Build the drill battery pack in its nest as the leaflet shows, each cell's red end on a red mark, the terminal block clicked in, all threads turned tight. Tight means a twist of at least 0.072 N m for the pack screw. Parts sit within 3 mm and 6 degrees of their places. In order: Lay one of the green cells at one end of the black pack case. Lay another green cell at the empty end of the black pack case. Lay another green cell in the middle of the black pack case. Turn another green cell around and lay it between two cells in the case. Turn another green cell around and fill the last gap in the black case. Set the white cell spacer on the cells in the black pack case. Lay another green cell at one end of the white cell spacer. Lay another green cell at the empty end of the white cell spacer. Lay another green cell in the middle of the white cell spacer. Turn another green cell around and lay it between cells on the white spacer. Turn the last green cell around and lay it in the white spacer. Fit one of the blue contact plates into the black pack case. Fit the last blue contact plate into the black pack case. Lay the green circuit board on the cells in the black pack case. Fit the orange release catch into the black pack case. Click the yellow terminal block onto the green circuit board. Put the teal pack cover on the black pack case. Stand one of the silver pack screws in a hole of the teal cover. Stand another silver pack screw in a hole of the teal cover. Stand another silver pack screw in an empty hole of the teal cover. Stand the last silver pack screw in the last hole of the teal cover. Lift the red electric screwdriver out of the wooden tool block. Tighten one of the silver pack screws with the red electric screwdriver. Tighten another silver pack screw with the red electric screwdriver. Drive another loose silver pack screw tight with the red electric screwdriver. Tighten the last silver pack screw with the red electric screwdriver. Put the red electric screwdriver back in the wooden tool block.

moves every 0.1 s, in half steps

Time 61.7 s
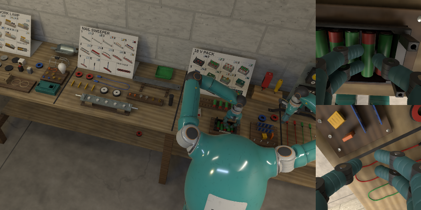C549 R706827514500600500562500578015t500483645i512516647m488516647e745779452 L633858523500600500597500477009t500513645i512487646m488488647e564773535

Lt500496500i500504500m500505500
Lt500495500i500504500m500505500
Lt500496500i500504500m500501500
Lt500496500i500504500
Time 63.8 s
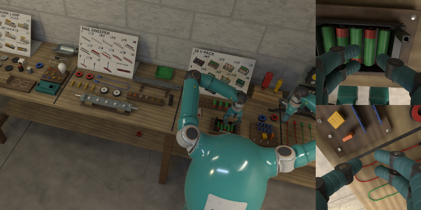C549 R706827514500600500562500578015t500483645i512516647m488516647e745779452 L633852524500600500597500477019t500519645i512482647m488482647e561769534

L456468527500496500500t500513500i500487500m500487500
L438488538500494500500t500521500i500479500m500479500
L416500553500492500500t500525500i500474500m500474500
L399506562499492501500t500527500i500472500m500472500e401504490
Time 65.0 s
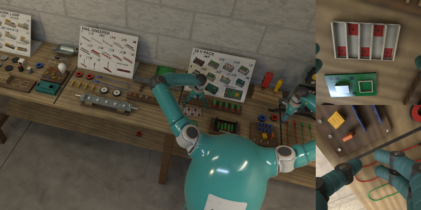C549 R706827514500600500562500578015t500483645i512516647m488516647e745779452 L578852557500600499600500493122t500570646i512431647m488431646e514773525

L494518503
L499506501
hold
hold
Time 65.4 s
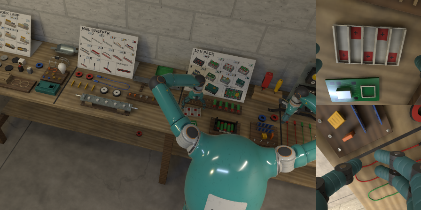C549 R706827514500600500562500578015t500483645i512516647m488516647e745779452 L578855558500600499600500493121t500570646i512431647m488431646e514774525

L500510500
L500520500
L500534500
L500540500
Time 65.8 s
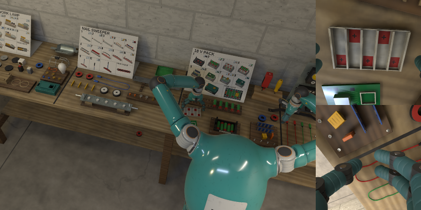C549 R706827514500600500562500578015t500483645i512516647m488516647e745779452 L578860558500600499600500493121t500570646i512431647m488431646e515776526

L500536500
L500524500
L500512500
hold
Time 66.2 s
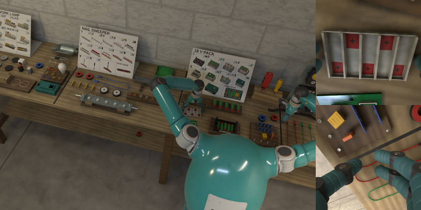C549 R706827514500600500562500578015t500483645i512516647m488516647e745779452 L578864558500600500600500493121t500570646i512431647m488431646e515778527

hold
Lt500496500i500504500m500505500
Lt500495500i500505500m500506500
Lt500495500i500505500
Lt500497500i500505500m500505500
Lt500498500i500505500m500505500
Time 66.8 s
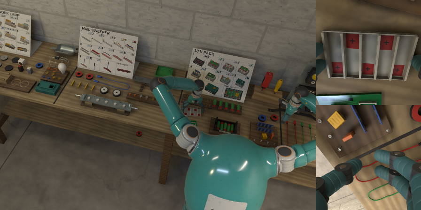C549 R706827514500600500562500578015t500483645i512516647m488516647e745779452 L578864558500600500600500493111t500565645i512437647m488438646e515778527

Lt500502500i500501500m500501500
Lt500497502i500501501m500502501
Lt500492502i500503501m500504501
Lt500490502i500507501m500507501
Li500507501m500507501
L500502500t500491501i500509501m500509501
hold
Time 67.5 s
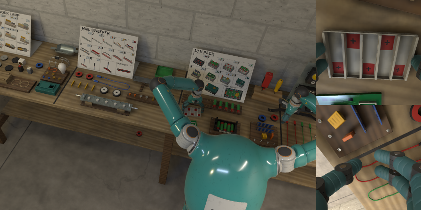C549 R706827514500600500562500578015t500483645i512516647m488516647e745779452 L578864558500600500600500493109t500565646i512439647m488439647e515778527

Li500508501
L500498500t500490502
L500486500
L501472499
L506450497
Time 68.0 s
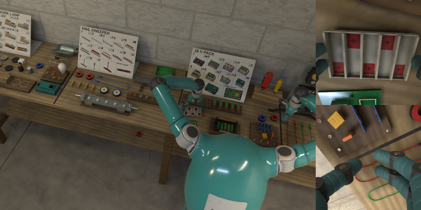C549 R706827514500600500562500578015t500483645i512516647m488516647e745779452 L578863558500600499600500493108t500565646i512440647m488440647e515777526

L511438494e501466490
L525440485500502500500
L541454473500504500500
L558468461500506500500
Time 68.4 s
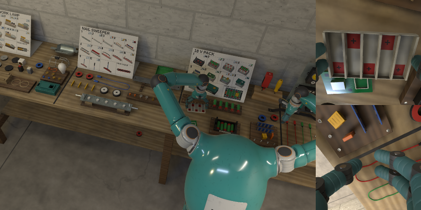C549 R706827514500600500562500578015t500483645i512516647m488516647e745779452 L583850554500600500600500492108t500565646i512440647m488440647e517771526

L572478452500508500500
L588482440500510500500
L598482435500510500500e580476522
L602480433500510500500
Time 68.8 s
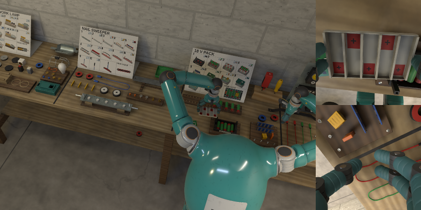C549 R706827514500600500562500578015t500483645i512516647m488516647e745779452 L602845542500600500599500485108t500565646i512440647m488440647e530767530

L599480434500510500500
L592486438500510500500
L583490446500508500500
L562504459
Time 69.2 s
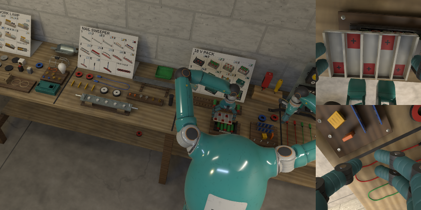C549 R706827514500600500562500578015t500483645i512516647m488516647e745779452 L622842528500600500598501478108t500565646i512440647m488440647e550764533

L539520476499504499500
L519528488
L507528495
L501518499e506500500
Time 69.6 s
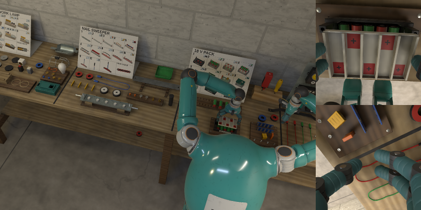C549 R706827514500600500562500578015t500483645i512516647m488516647e745779452 L628847525500600500597500477108t500565646i512440647m488440647e557767534

Le501496499
hold
hold
L497498503
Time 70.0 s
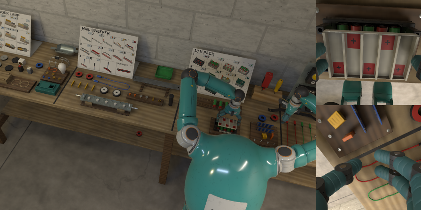C549 R706827514500600500562500578015t500483645i512516647m488516647e745779452 L628848525500600500597500477108t500565646i512440647m488440647e557767534

L496498502499500499500
L497502500
L500504500
L501510501501500499500
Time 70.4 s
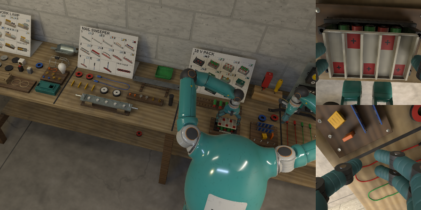C549 R706827514500600500562500578015t500483645i512516647m488516647e745779452 L627848525501600499597499477108t500565646i512440647m488440647e556767534

L501514501506500497500
L499520499511500497500
L497528500515500498500
L499528501511500500500
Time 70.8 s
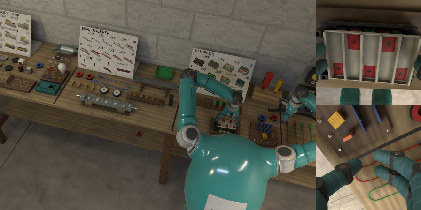C549 R706827514500600500562500578015t500483645i512516647m488516647e745779452 L627851525503600505597498476109t500565646i512439647m488440647e556768534

L500524500506500500500
L500514500
L499506499501500501500
L498502496
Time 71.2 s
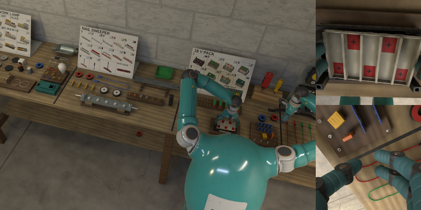C549 R706827514500600500562500578015t500483645i512516647m488516647e745779452 L627855525504600509597499476109t500565646i512439647m488439646e557769534

L500502494499500501500
L500502497493500502500
L501500501486500503500
L500500503486500503500
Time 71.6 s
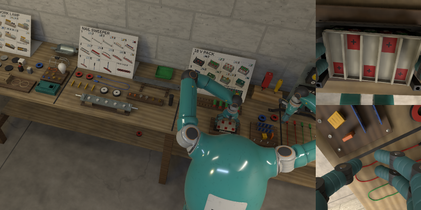C549 R706827514500600500562500578015t500483645i512516647m488516647e745779452 L627855525502600504597499477109t500565646i512439647m488439646e557770535

L500502503490500502500t500492501i500506501m500506501
Lt500497500i500502500m500502500
Lt500501500i500499500m500499500
Lt500502500i500498500m500498500
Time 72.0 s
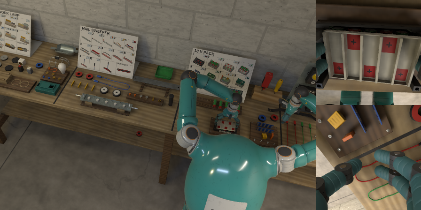C549 R706827514500600500562500578015t500483645i512516647m488516647e745779452 L627856525501600499597499477111t500566645i512439647m488439646e557771535

Lt500503500i500497500m500497500
Lt500504500i500496500m500496500
Lt500503500i500495500m500494500
Lt500501500i500496500
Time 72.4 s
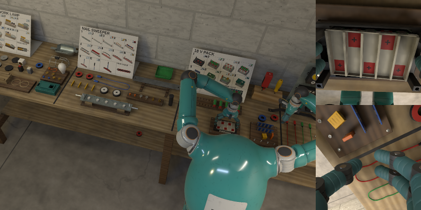C549 R706827514500600500562500578015t500483645i512516647m488516647e745779452 L627856525501600500597499477120t500571645i512434647m488434646e557771535

hold
Lt500499500i500499500
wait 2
L500492500
L500484500
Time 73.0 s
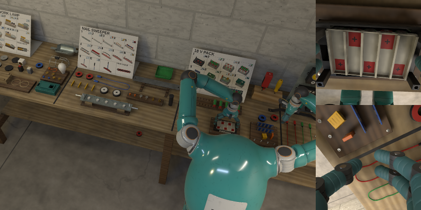C549 R706827514500600500562500578015t500483645i512516647m488516647e745779452 L627854525501600500597499477122t500570645i512432646m488431646e557771535

L503482497
L504486496501498501500
hold
hold
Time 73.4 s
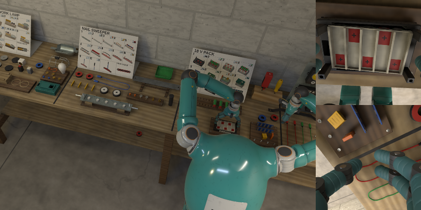C549 R706827514500600500562500578015t500483645i512516647m488516647e745779452 L628852524501600500597500477122t500570645i512432646m488431646e557769535

L500500500
Lt500491500i500509500m500509500
Lt500487500i500512500m500513500
Li500511500m500512500
Lt500499501i500501501m500501501
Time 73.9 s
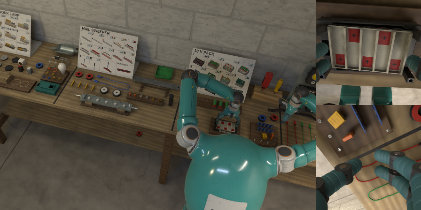C549 R706827514500600500562500578015t500483645i512516647m488516647e745779452 L628852524500600500597500478098t500558645i512443647m488443646e557769535

Lt500504500i500502500m500502500
Lt500502500i500502500
Lt500498500
Lt500498500i500499500
Lt500494500i500503500m500504500
Lt500497500i500501500m500501500
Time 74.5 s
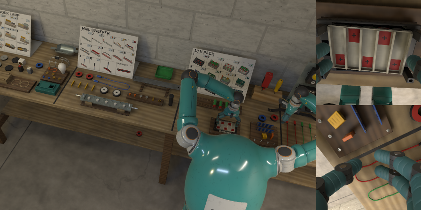C549 R706827514500600500562500578015t500483645i512516647m488516647e745779452 L628852524500600500597500478095t500558646i512445647m488446646e557769535

L500504500t500497500i500502500m500502500
L500510500i500499500m500498500
L500512500
L500510500
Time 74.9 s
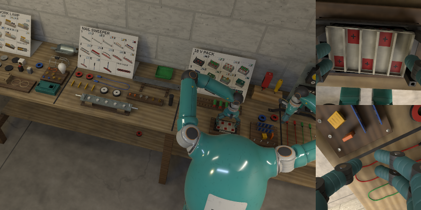C549 R706827514500600500562500578015t500483645i512516647m488516647e745779452 L628854524500600500597500478094t500556646i512445647m488445646e558770535

L500506503
hold
L500504506t500501500
L500504506
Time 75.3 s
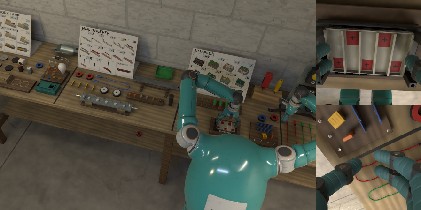C549 R706827514500600500562500578015t500483645i512516647m488516647e745779452 L628854525501600500597499477095t500557646i512445647m488444646e558771535

L500500506
L501492501e504488496
L500488497
L500486494t500499500
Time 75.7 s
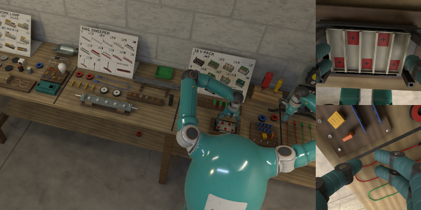C549 R706827514500600500562500578015t500483645i512516647m488516647e745779452 L628853525501600500597500477096t500557646i512445647m488444646e558769535

L498488493
hold
hold
hold
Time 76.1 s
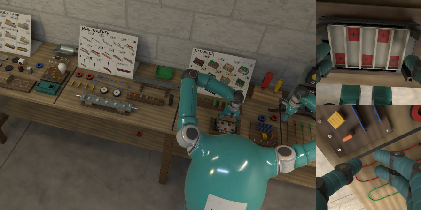C549 R706827514500600500562500578015t500483645i512516647m488516647e745779452 L628852524500600500597500477095t500557646i512445647m488444646e558768534

L500488500
L500476503t500496500i500503500m500505500
L496468516t500488500i500511500m500512500
L493470534i500511500m500512500
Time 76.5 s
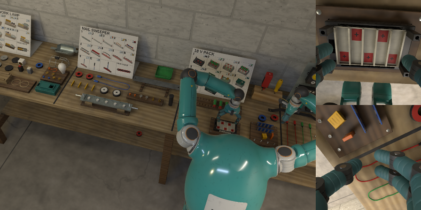C549 R706827514500600500562500578015t500483645i512516647m488516647e745779452 L627846527500600500597500478082t500550646i512450647m488451646e556767534

L488486557t500491500i500511500m500512500
L485506576i500511500m500512500
L480516596t500497500i500512500m500512500
L478520610t500495500i500512500m500512500
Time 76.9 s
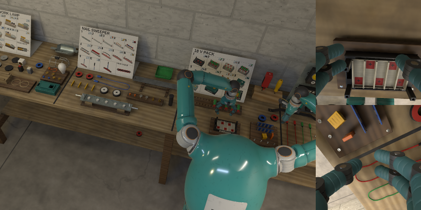C549 R706827514500600500562500578015t500483645i512516647m488516647e745779452 L623847545500600500597500478062t500544646i512463647m488465646e552770535

L477520617t500493500i500512500m500512500e495528509
L478520613t500489500i500512500m500512500e503526508
L479518603500502500500t500488500i500512500m500510500e509528508
L484514586t500488500i500506500m500505500
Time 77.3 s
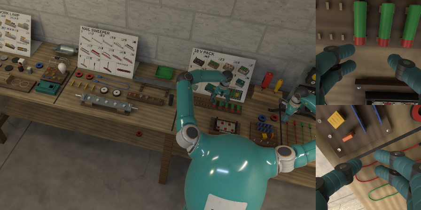C549 R706827514500600500562500578015t500483645i512516647m488516647e745779452 L618851568500600499597500477037t500532646i512477647m488478647e552777537

L490508561501500499500t500488500i500505500m500503500
L493508537t500497499i500504499m500503499
L496504516t500497500i500502500m500501500
L499500504t500498500i500502500m500501500
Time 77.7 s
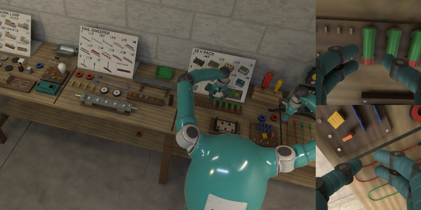C549 R706827514500600500562500578015t500483645i512516647m488516647e745779452 L617853575501600499597499477028t500525645i512480647m488480646e554780538

Lt500494499i500503499m500503500
Lt500499500i500500499m500500501
L500500500t500499500i500499500
L500508500m500499500
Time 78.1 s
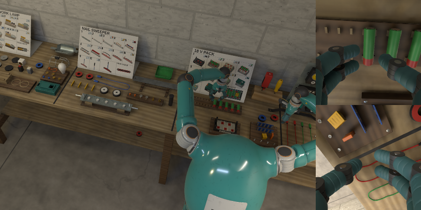C549 R706827514500600500562500578015t500483645i512516647m488516647e745779452 L617853575501600500597499477024t500522645i512481646m488480647e554780538

L501518499
L501532499t500499500
L503540500
L500536500
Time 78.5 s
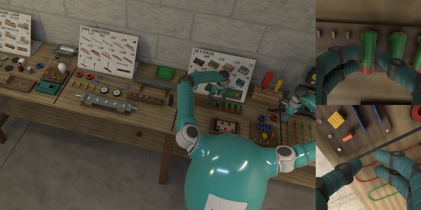C549 R706827514500600500562500578015t500483645i512516647m488516647e745779452 L617860575500600499597499477024t500521645i512480647m488480646e554783538

L500524500
L500514500
L500508500
hold
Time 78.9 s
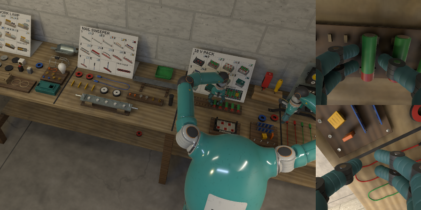C549 R706827514500600500562500578015t500483645i512516647m488516647e745779452 L617862575501600500597499477023t500521645i512480647m488480646e554785539

hold
Lt500496500i500505500m500505500
hold
Lt500496500i500505500
Lt500496500i500505500m500505500
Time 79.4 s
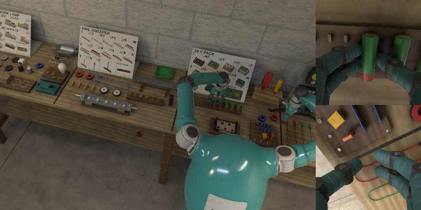C549 R706827514500600500562500578015t500483645i512516647m488516647e745779452 L617862575501600500597499477016t500518645i512484647m488484647e554785539

Lt500501500i500505500m500505500
Lt500499499i500501499m500501499
Lt500495498i500503498m500503498
Lt500492497i500503498m500503498
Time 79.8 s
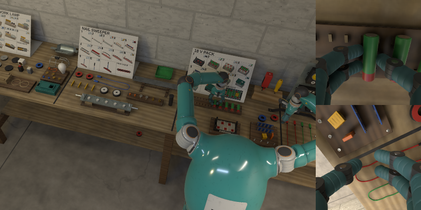C549 R706827514500600500562500578015t500483645i512516647m488516647e745779452 L617862575501600500597499477015t500518645i512486646m488486646e554785539

hold
Li500504499
Lm500504499
hold
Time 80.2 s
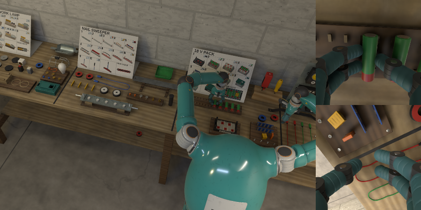C549 R706827514500600500562500578015t500483645i512516647m488516647e745779452 L617862575501600500597499477014t500516645i512485646m488485646e554785539

hold
L500486500
L500472497
L499456483
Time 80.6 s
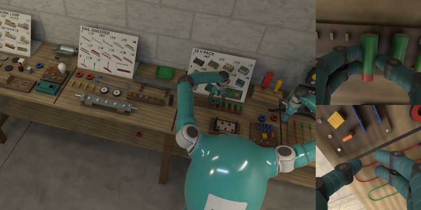C549 R706827514500600500562500578015t500483645i512516647m488516647e745779452 L617860575501600500597499477014t500516645i512485647m488485646e554783538

L500450465
L500448441
L499456418e473450486
L499454401e474450484
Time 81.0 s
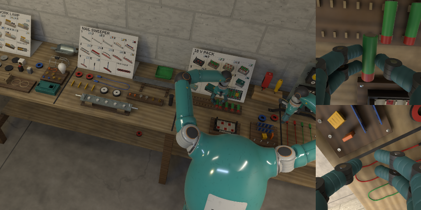C549 R706827514500600500562500578015t500483645i512516647m488516647e745779452 L617850565501600500597499477014t500516645i512485647m488485646e549775536

L497450391e472454483
L497450388e477454481
L498452392501500501500
L499462409
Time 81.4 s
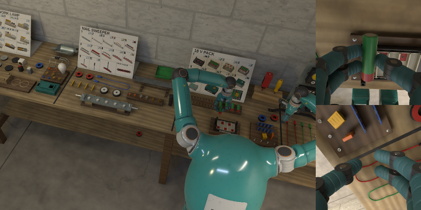C549 R706827514500600500562500578015t500483645i512516647m488516647e745779452 L617839539501600501597499477014t500516645i512485647m488485646e544764532

L500476429
L499508453
L499538475
L501566490
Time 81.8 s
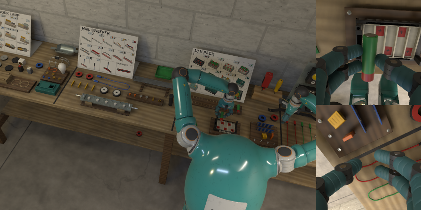C549 R706827514500600500562500578015t500483645i512516647m488516647e745779452 L617840527500600501597500477014t500516645i512485647m488485646e544763531

L501576499e513530515
L500564500
L500540500
L500518500
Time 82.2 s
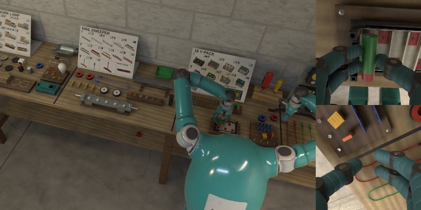C549 R706827514500600500562500578015t500483645i512516647m488516647e745779452 L617852527500600501597500477014t500516645i512485647m488485646e547768534

hold
hold
hold
L499504501500502500500
L497508503t500495499i500505498m500505498
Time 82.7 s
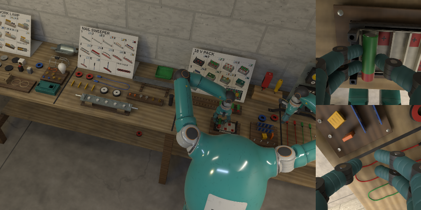C549 R706827514500600500562500578015t500483645i512516647m488516647e745779452 L617853527500600501597500477014t500516645i512485647m488485646e547769534

L499508501500502500500
L500506500t500496499i500504499m500504499
Lt500498499i500501500m500501500
Lt500500499i500499500m500499500
